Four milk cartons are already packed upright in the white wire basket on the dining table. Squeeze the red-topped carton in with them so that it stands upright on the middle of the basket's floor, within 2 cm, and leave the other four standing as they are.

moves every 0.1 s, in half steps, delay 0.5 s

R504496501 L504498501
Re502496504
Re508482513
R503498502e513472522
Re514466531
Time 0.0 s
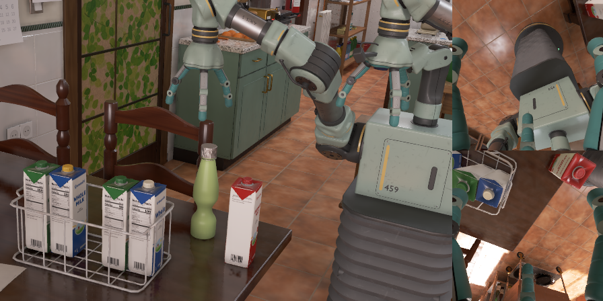C519 R492589587500600500591500458142t500418647i571541647m429541647e555559576 L585573545500600500409500542142t500582647i571459647m429459647e648545554

Re513464535
Re511464538
Re510464540
Re507466543
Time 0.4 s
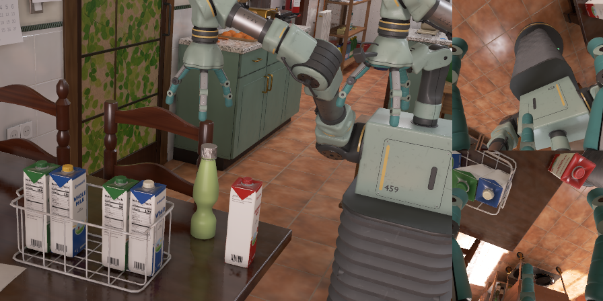C519 R492589586500600500591500458142t500418647i571541647m429541647e556557577 L585573545500600500409500542142t500582647i571459647m429459647e648545554

Re504466548
Rt500502500i498499500m502499500e501470548
R508502503t500511500i491495500m509495500
R516510505t500512500i490494500m510494500e514490511
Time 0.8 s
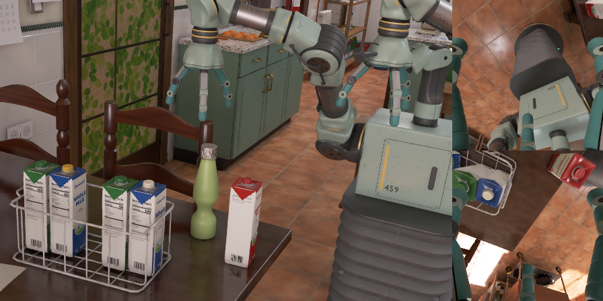C519 R492589587501600500591500458142t500418647i571541647m429541647e560550584 L585572545500600500409500542142t500582647i571459647m429459647e648545554

R533530510500496500500t500511500i491495500m509495500
R548546513499494502500t500507499i491495499m509495499
R562564521500492500500t500506500i491495500m509495500
R569574525500492500500t500505500i497498500m503498500
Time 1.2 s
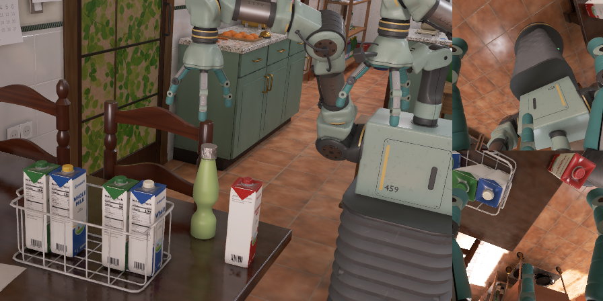C519 R492589587500600500591500458142t500419647i570540647m430540647e561543593 L585573545500600500409500542142t500582647i571459647m429459647e648545554

R575580527500492500500t500506500i496498500m504498500
R575582527502492501500t500498500i497498500m503498500e562506474
R578582526502494501500t500504501i486492500m514492500e558508479
R578582526500494500500t500502500i498499500m502499500e552498497
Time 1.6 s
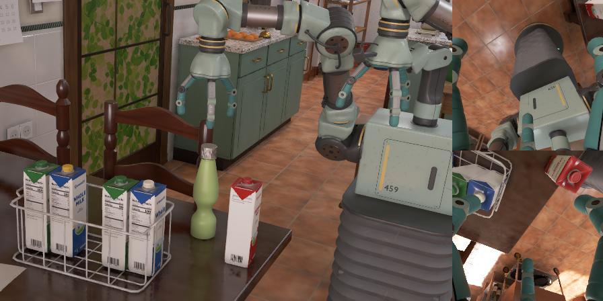C519 R498596588500600500592500460116t500433647i557533647m443533647e567541593 L585573545500600500409500542142t500582647i571459647m429459647e648545554

R574576525t500502500i499499500m501499500e544490515
R565566524t500502500i505503500m495503500e533482530
R551548519t500501500e522484527
R536530512e513488520
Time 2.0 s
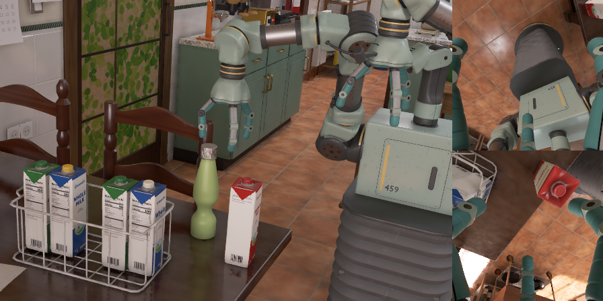C519 R511612593500600500594500465106t500437647i552530647m448530647e579542588 L585573545500600500409500542142t500582647i571459647m429459647e648545554

R521514506e506494509
hold
hold
hold
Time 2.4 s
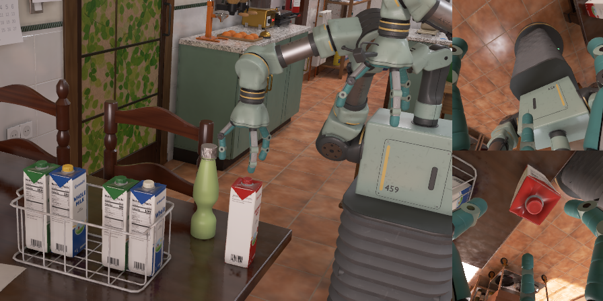C519 R524626597500600500594500467100t500440647i549529647m451529647e588540591 L585573545500600500409500542142t500582647i571459647m429459647e647545554

hold
hold
hold
hold
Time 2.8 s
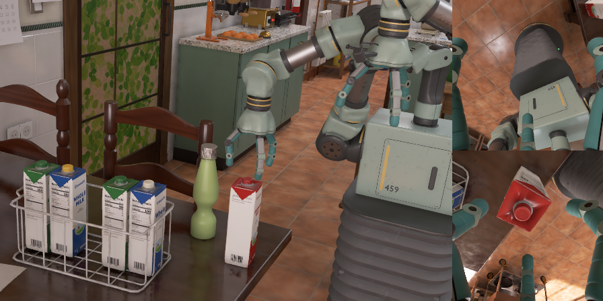C519 R527629598500600500594500467102t500441647i551529647m449529647e590539594 L585573545500600500409500542142t500582647i571459647m429459647e647545554

R504496501
hold
hold
R503496502
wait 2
R502506501
R502520501
R502542501
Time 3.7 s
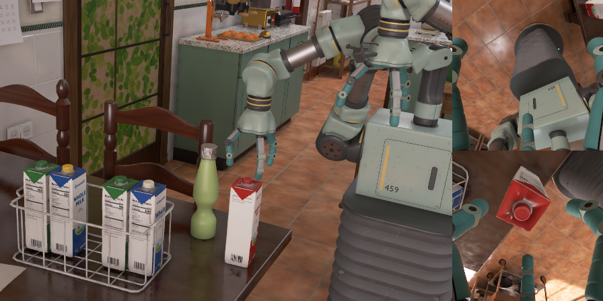C519 R527629599500600500594500467102t500441647i551529647m449529647e590539594 L585573545500600500409500542142t500582647i571459647m429459647e647545554

R502560501t500505500i497498500m503498500
R502570501
R499570502t500509500i493496500m507496500e452516477
R500556503t500510500i490494500m510494500e459512484
R502538501i490494500m510494500e470508490
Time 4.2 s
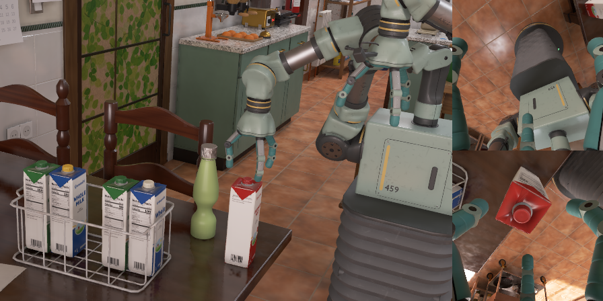C519 R527632599500600500594500467102t500441647i551529647m449529647e589539593 L585573545500600500409500542142t500582647i571459647m429459647e647545554

R503516502t500505500i496498500m504498500 L505498504
Rt500504500i496498500m504498500
R504498501t500502499i497498499m503498499
Rt500508498i489494498m511494498
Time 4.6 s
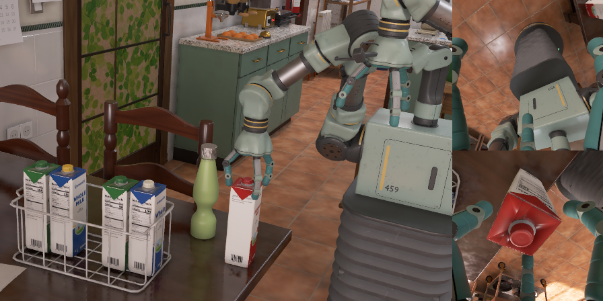C519 R527645599501600500594499467090t500448647i546527647m454527647e582541589 L585573545500600500409500542142t500582647i571459647m429459647e647545554

Rt500515497i481489495m519489495
Rt500524494i473484490m528484490
Rt500525493i473484489m528483489
Rm527484489
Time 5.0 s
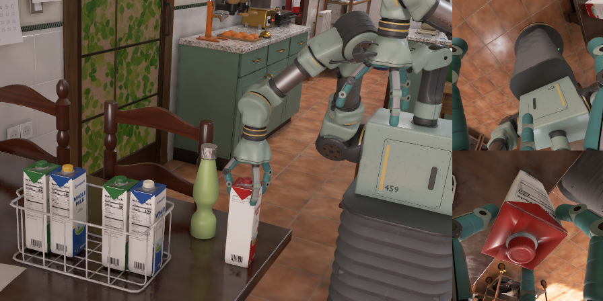C519 R527648599500600500594500467075t500453647i539523647m461523647e578542588 L585573545500600500409500542142t500582647i571459647m429459647e648545554

Ri475485490
Rt500524494
Ri475484490m526483489
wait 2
R502494501 L504496501
R502484501e499492494 L504488501e497490498
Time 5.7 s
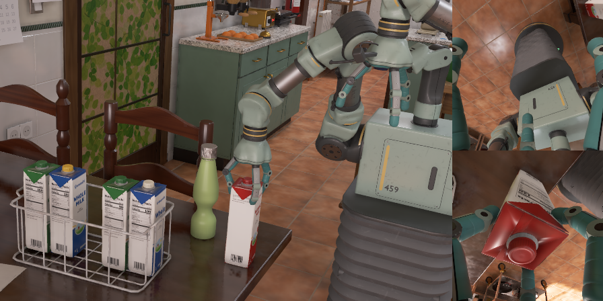C519 R527648599500600500594500467067t500456646i534520646m466521646e578542588 L585573545500600500409500542142t500582647i571459647m429459647e648545554

R503472502e499478494 L503474502e498478496
R503454502e501460496 L505458504e498462496
R504440501e506452499 L506448502e494454501
R504422501e516448502 L506438502e490450510
R503422500e517448500 L506438502e488452509
R502430501e510450500 L505444504e492454504
R503442502e502454497 L504450501e494456498
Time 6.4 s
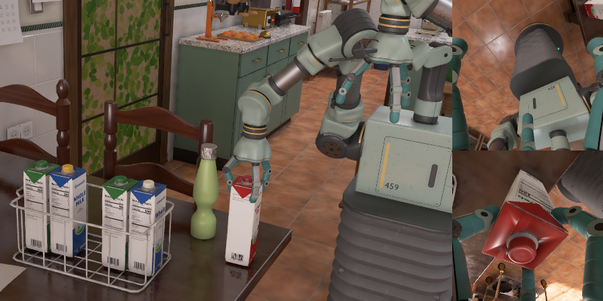C519 R527646599501600500594499467066t500455646i533520646m466521646e578541588 L585570545500600500409500542142t500582647i571459647m429459647e648543554

R502444501e502454497 L503452500e494456498
R503450500e499456494 L504454501e496456495
R504448501e500454497 L506454502e498456496
R506448502e500454497 L506452502e498456496
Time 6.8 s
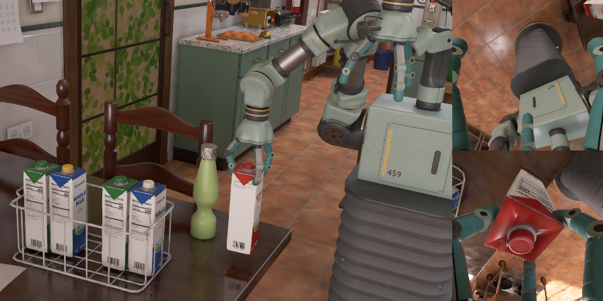C519 R527634599500600500594500467065t500455646i531522646m468522646e580531588 L585559545500600500409500542142t500582647i571459647m429459647e647533556

R505442504e504452498 L506448502e496454499
R503440502e502452497 L506448502e494454501
R502442501e502454497 L506450502e496454499
R502444501e502454497 L504452501e495456496
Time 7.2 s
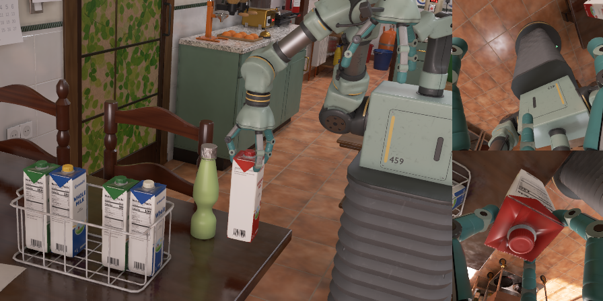C519 R527626599500600500594500467065t500455646i531522646m468522646e580522588 L585550545500600500409500542142t500582647i571459647m429459647e647525556

R504446501e501454496 L504452501e495456496
R504450501e498454496 L504458501e500456490
R504460501e492460494 L506468502e504462485
Re489478492 L506482502e502478487
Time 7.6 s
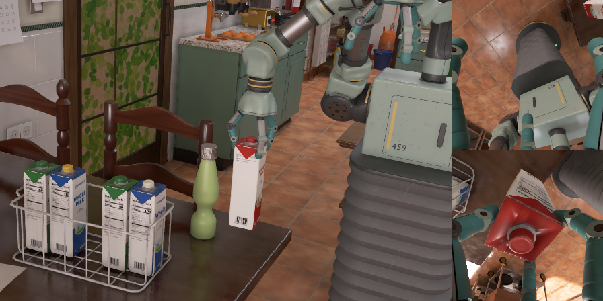C519 R527617599501600500594499467065t500455646i531522646m468522646e580513588 L585541545500600500409500542142t500582647i571459647m429459647e647516556

Le498494493
hold
R503488502500498503500
hold
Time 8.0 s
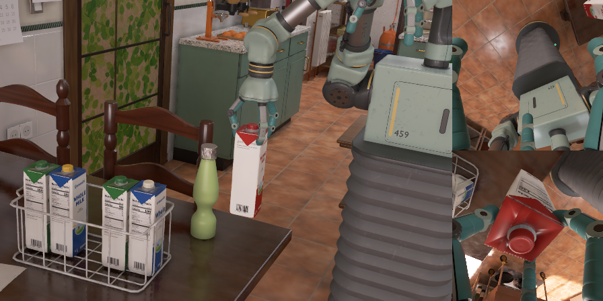C519 R527608599500600500594500467065t500455646i531522646m468522646e580504588 L585533545500600500409500542142t500582647i571459647m429459647e647507556

hold
R500482503500496500500
R493470502499492502500
R478450503499482502500
